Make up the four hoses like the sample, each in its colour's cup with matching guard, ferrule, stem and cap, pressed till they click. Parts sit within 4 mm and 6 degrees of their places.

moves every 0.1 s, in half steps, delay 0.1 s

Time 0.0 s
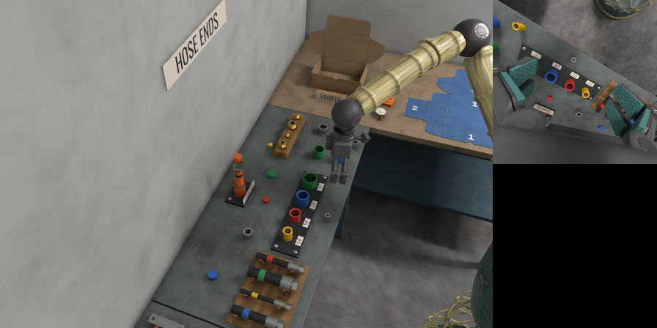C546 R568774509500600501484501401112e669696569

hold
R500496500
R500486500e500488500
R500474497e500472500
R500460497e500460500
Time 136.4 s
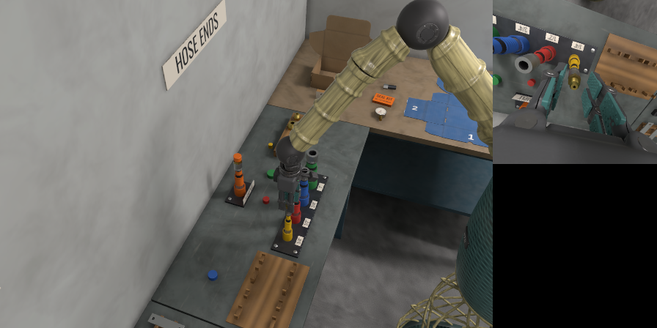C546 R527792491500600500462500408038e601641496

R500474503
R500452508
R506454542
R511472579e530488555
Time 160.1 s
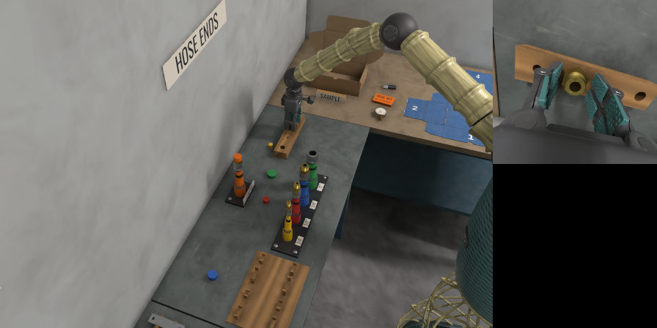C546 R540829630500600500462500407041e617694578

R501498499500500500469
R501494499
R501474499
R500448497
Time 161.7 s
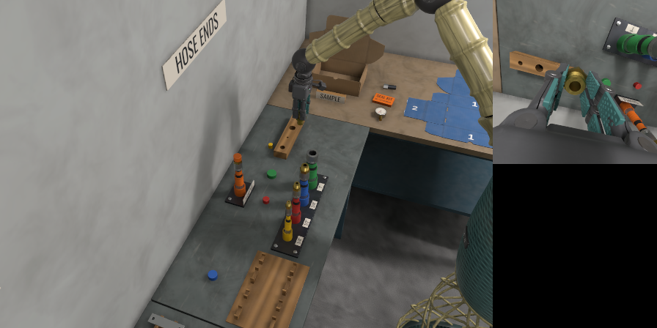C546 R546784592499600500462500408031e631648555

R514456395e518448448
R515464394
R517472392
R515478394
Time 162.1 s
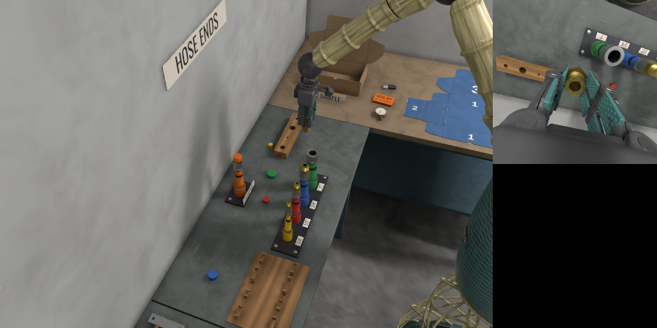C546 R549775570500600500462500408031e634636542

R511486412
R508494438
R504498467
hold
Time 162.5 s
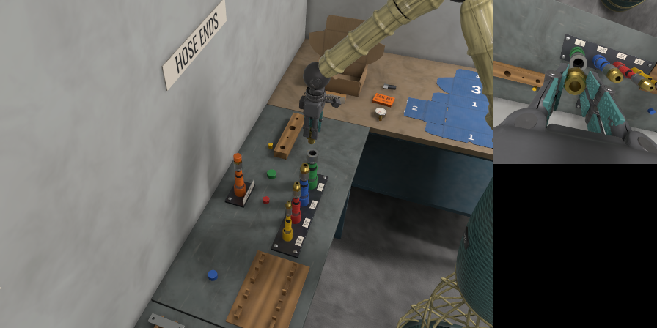C546 R552773553500600500462500408031e634631534

R500498500
hold
R501502499
R501518499
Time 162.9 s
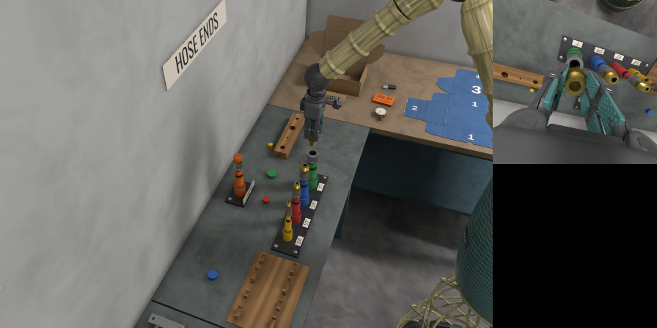C546 R552773553500600500462500408031e634632534

R504536499
R506544500
R504542501
R503532500
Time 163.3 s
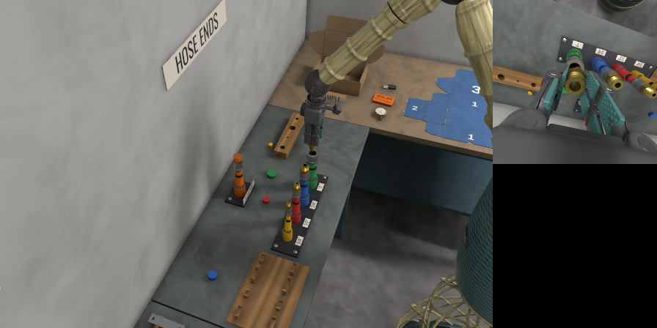C546 R552782554500600500462500408031e630635536

R503524497
R500526497
R500532497e482518513
R501532499
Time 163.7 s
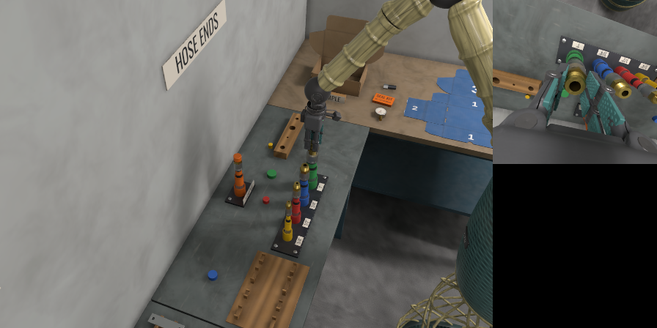C546 R553788553500600500462500408031e626638537

R500524500
R501518499
R501518499
hold
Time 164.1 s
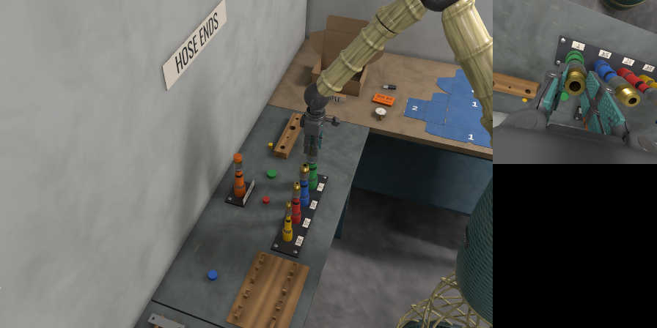C546 R553792553500600500462500408031e623640538

hold
hold
hold
R501510499
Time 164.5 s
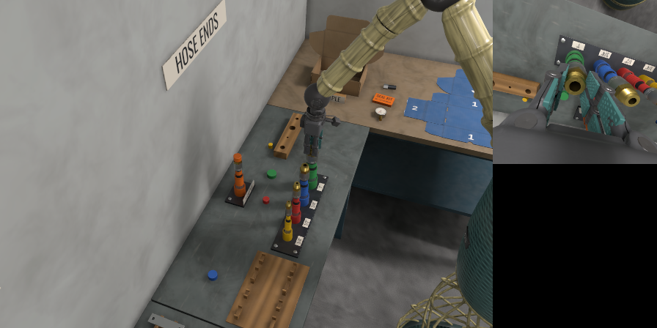C546 R552792553500600500462500408031e624640538

R500504500
R500500500
R501500499500500500516
hold
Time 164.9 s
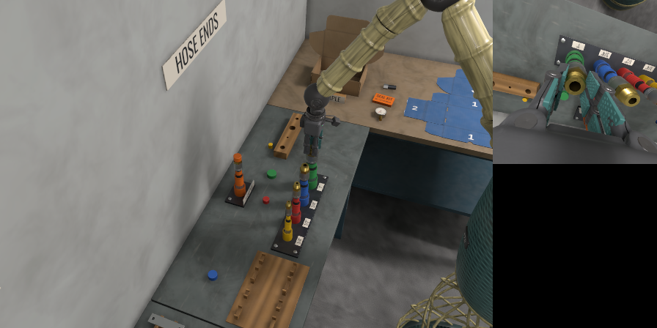C546 R552792553500600500462500408031e624640538

hold
R500500500
R500496500
R500476500
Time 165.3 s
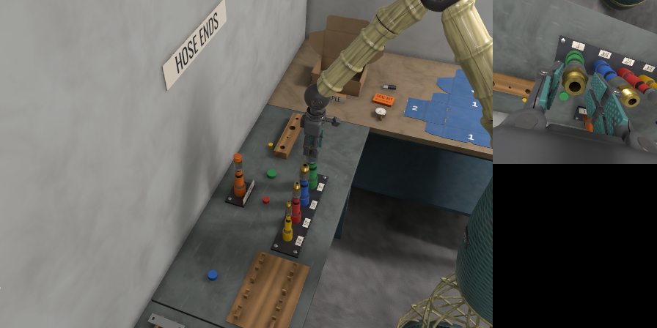C546 R553792553500600500462500408047e624640538

R496456504500500500495
R480456528
R462472555
R451500575
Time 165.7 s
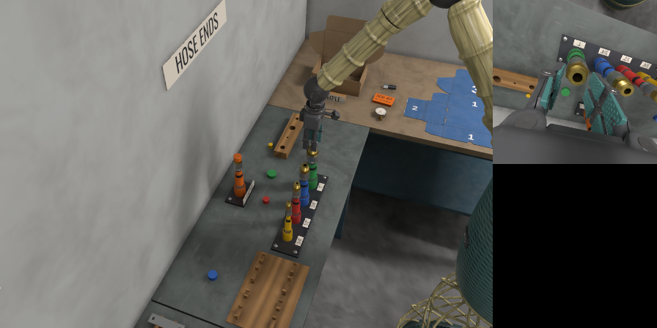C546 R550784557499600500462500408042e627639540

R445522584
R446538579
R448544575
R452552571
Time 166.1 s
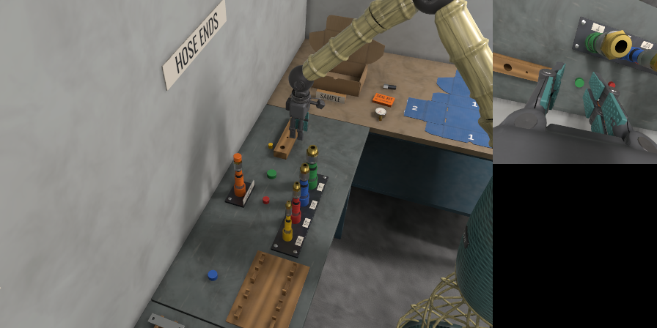C546 R538789575500600499462500408042e620651550

R455558571
R456566569
R456568564e463582540
R458572562
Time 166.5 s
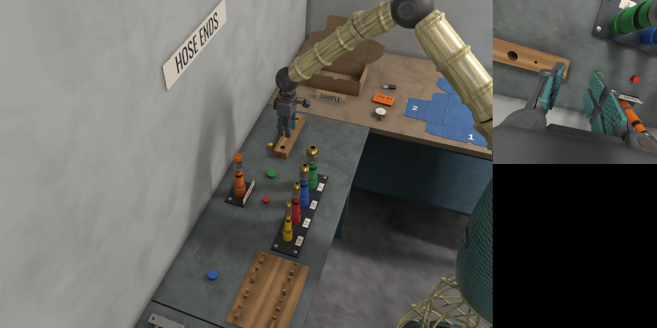C546 R527804592501600499462500408042e611668558

R459572561
R462574558
R463572554
R470558544
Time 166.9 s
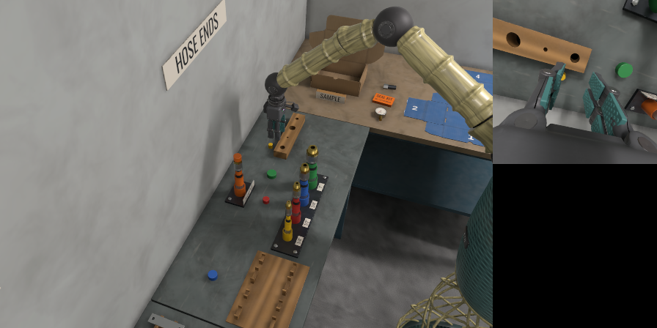C546 R520818604501600499462500407042e603688564

R480540528
R490518513
hold
hold
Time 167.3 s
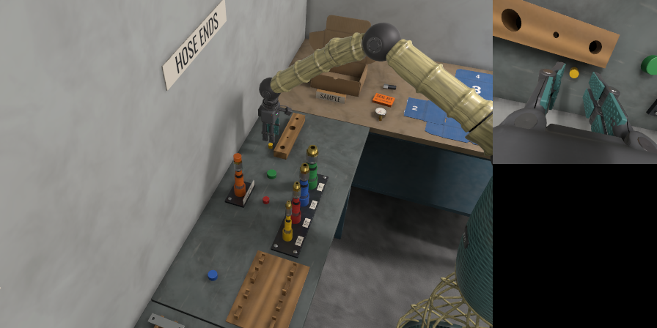C546 R516825609500600500462500407042e601695566

hold
R499520499
R499540501
R500552500
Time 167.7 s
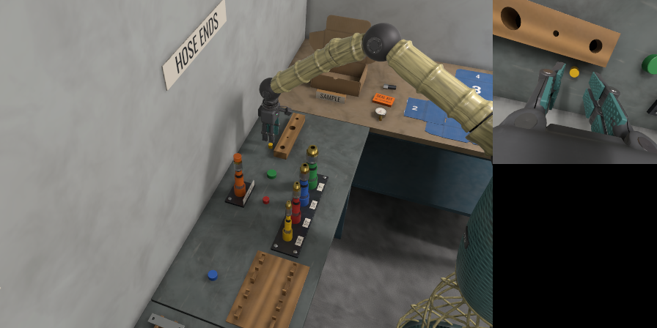C546 R516828609500600500462500407042e599698566

R500548500
R500540500
R499528499
R500518497
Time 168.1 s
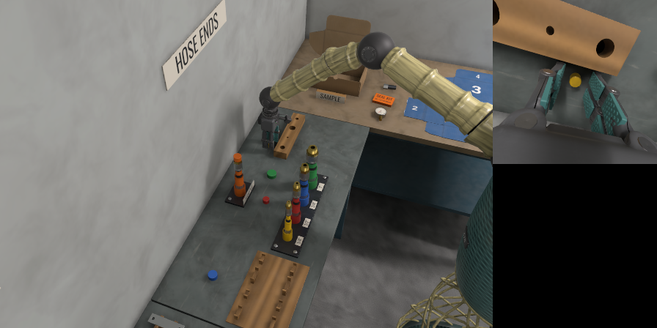C546 R516838610500600500462500407042e597705566

hold
R501500499
R501498499500500500460
R501500499500500500460
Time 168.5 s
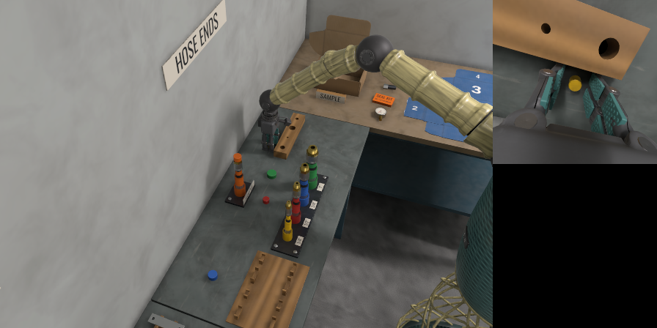C546 R516840609500600500462500407042e597705566

R500500500500500500460
R500498500500500500472
hold
hold
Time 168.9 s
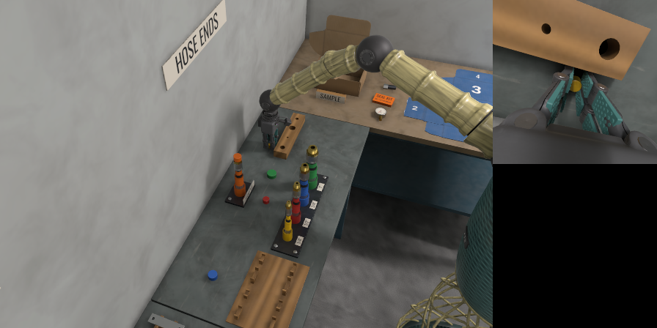C546 R515840610500600500462500407015e597706566

R500494497
R501474496
R501450487
R503432460
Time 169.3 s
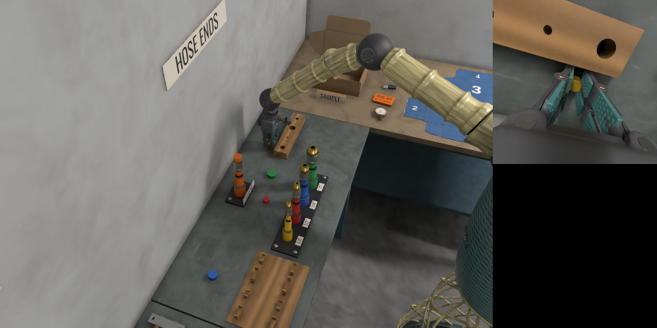C546 R516835609500600500462500407015e598701566

R504426434
R505428418e511416466
R507430414e511420463
R507434414e510422459
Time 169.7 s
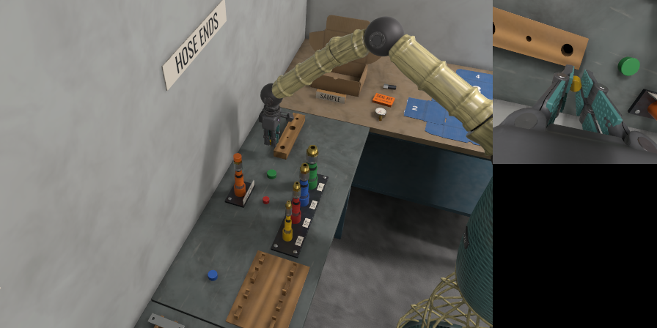C546 R517820593499600500462500407015e601683559

R505432412e510424456
R507434411e511428455
R508434412e513432453
R507434414e513436450
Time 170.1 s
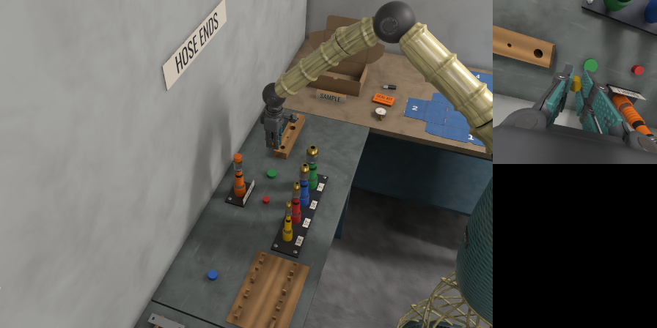C546 R519805574499600500462500408015e603667548

R507436411e514438449
R507440408e514440446
R508442407e513444445
R508446404e513448445
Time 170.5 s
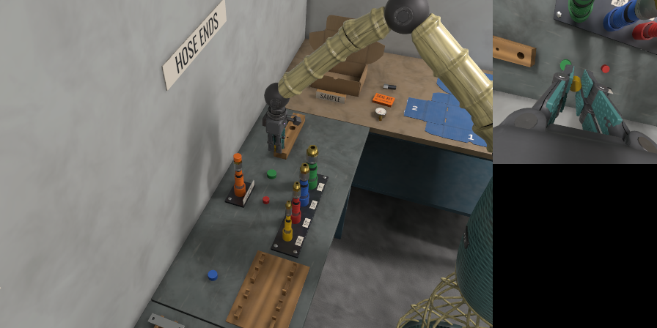C546 R520792555499600500462500408015e606653536

R507452402e511454443
R507458400e510458442
R508464398e508462441
R508470395e506466441
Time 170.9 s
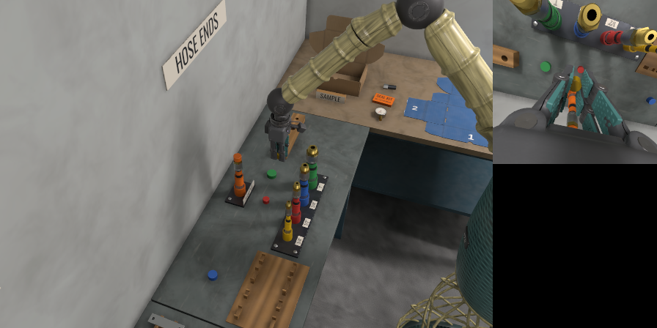C546 R522783534499600500462500408015e609643523

R508474395e504470439
R508480395e503474438
R510484394e501478439
R510490394e498482439
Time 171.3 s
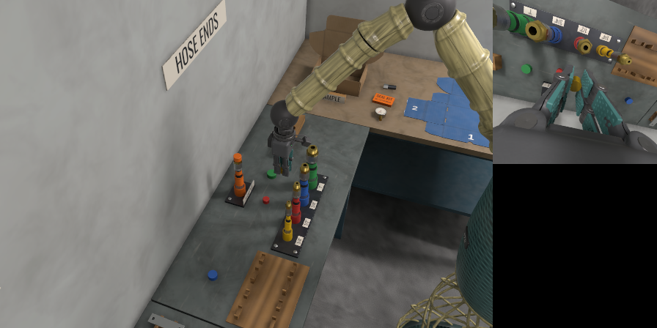C546 R524778508499600501462500408015e609637509

R508494398e497486441
R507498417e497490452
R506498443e497494469
R503500472e499498487
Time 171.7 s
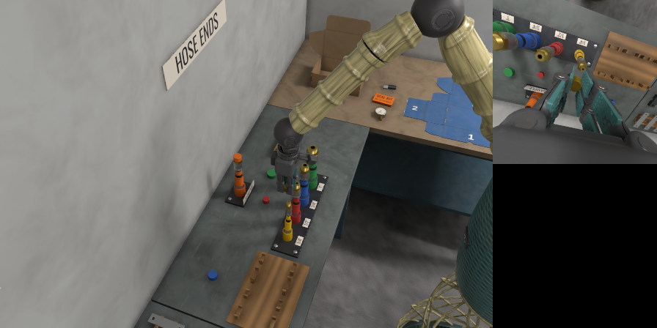C546 R525778493500600501462500408015e609634497

R501500493e500502500
hold
hold
R503518497
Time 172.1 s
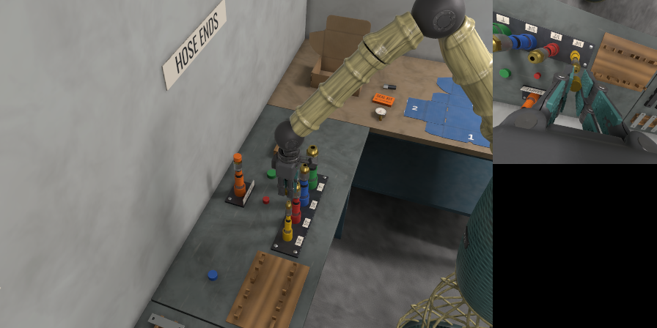C546 R525778492500600500462500408015e609634497

R507538496
R507544496
R504538499
R503530500
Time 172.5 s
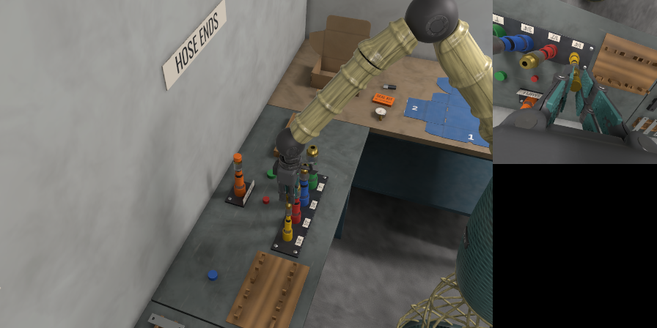C546 R526786491500600500462500408015e604638497

R501526499
R501524499
R500522500
R500520500
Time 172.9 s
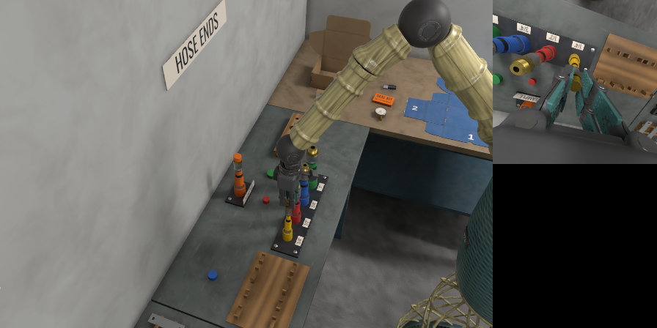C546 R526791491500600500462500408015e601640496

R501520499
R501522499
hold
hold
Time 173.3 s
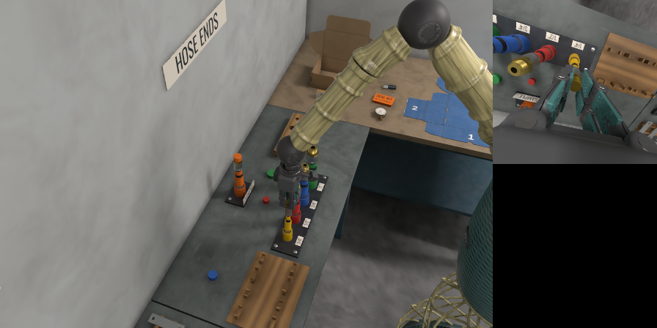C546 R526791491499600500462500408015e601641496

hold
R501512501
R501504501
R500502500
R501500499500500500530
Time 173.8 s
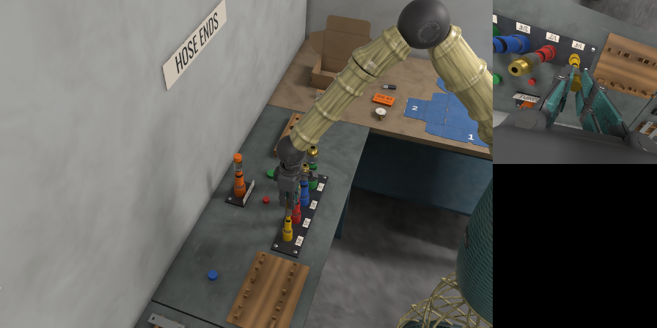C546 R527791491500600500462500408015e601640496

hold
R500500500
hold
R500494500
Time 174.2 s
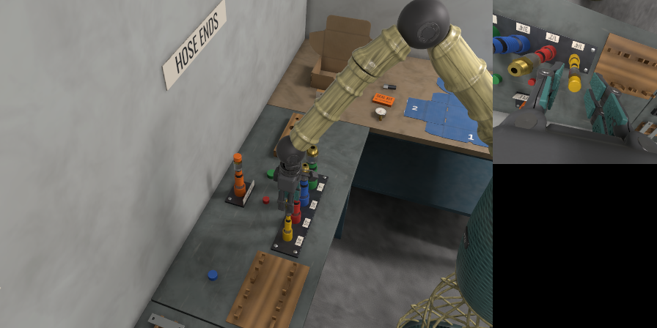C546 R527792491500600500462500408045e601640496

R500474500
R499452504500500500503
R487440530
R476446558
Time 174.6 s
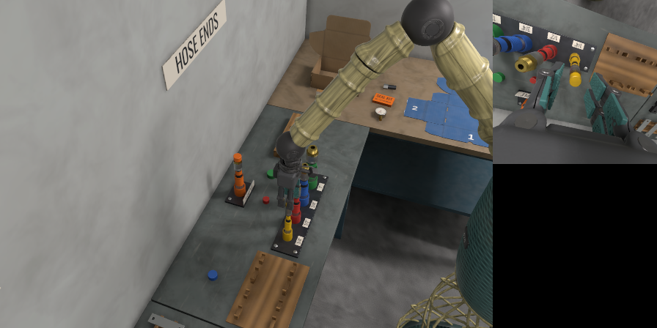C546 R526785492499600500462500408048e606637498

R466476579
R465516584
R468554575e462548552
R472576562e453558547
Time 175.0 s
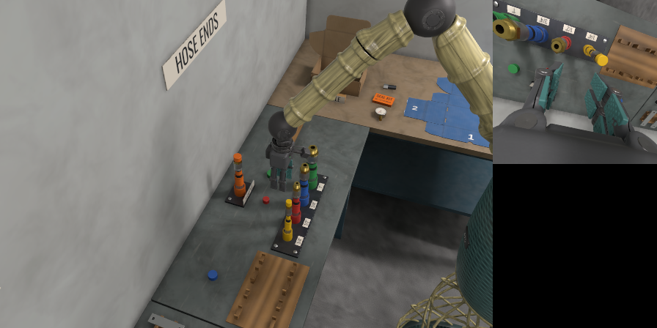C546 R519782509500600500462500408048e603642509

R476588555e449564540
R479592552
R479594552
R479592550
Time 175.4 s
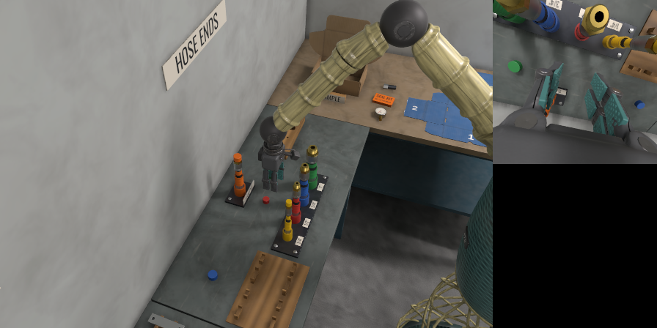C546 R514801521500600500462500408048e593657518

R480592548
R482590547
R485572538
R490550527
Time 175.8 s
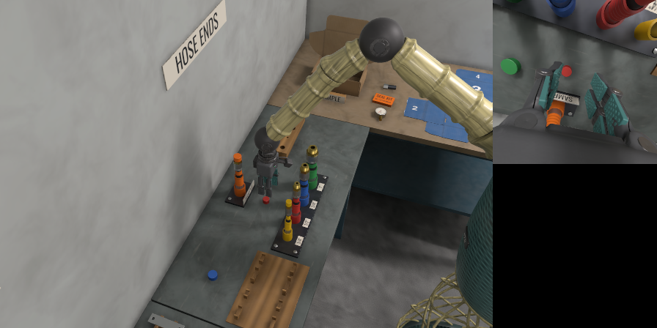C546 R510821532500600500462500408048e584672524

R494524511
R500506500
hold
hold
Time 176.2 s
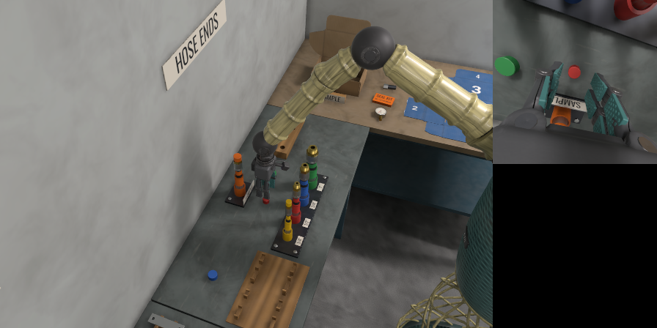C546 R509825534500600500462500407048e583674525

R499520501
R500540503
R501552501
R499548501
